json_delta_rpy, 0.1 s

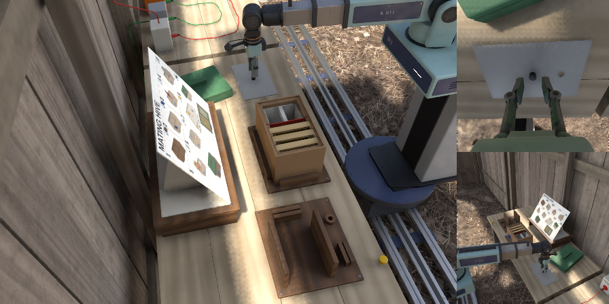R 656 -144 47, 0 0 -100, 2 -100 0, 34. Camera 919 1073 987, -7 -66 -75, -98 18 -7

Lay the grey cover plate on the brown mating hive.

{"arm": {"position": {"x": 0.3, "y": 0.3, "z": -6.3}, "rotation": {"roll": 0.0, "pitch": 0.0, "yaw": 0.3}}}
